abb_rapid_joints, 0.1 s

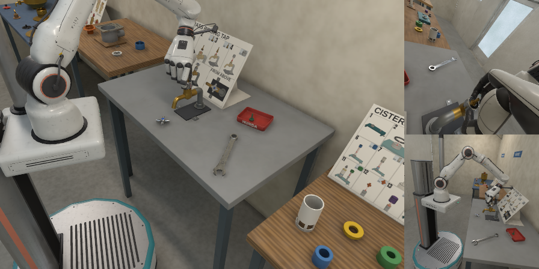R joints -28 34 90 -56 110 118, 537 143 974, 0 -4 -100, -49 -87 4, 16, tips 24 37 155, 25 88 156, 9 61 93, -14 59 83, -31 58 75. Torso joints 561. Base. Camera 223 -875 1570, 28 73 -62, 94 -33 4
MoveAbsJ [-28.0,33.7,89.6,-56.2,110.3,118.2], vmax, fine, tool0;
g_MoveTo 16.0;
Set_thumb [23.6,37.3,154.5];
Set_index [24.8,88.2,156.4];
Set_middle [9.4,60.9,92.8];
Set_ring [-13.9,58.6,83.0];
Set_little [-30.5,58.4,75.0];
Set_torso [560.9];
Set_base [0.0,0.0,0.0];

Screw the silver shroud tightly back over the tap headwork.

MoveAbsJ [-22.6,39.0,81.0,-49.4,121.5,128.1], vmax, fine, tool0;
g_MoveTo 1.0;
Set_thumb [25.1,45.9,151.8];
Set_index [25.9,81.2,153.5];
Set_middle [9.4,61.3,91.2];
Set_ring [-14.0,59.2,81.3];
Set_little [-30.4,59.2,72.4];
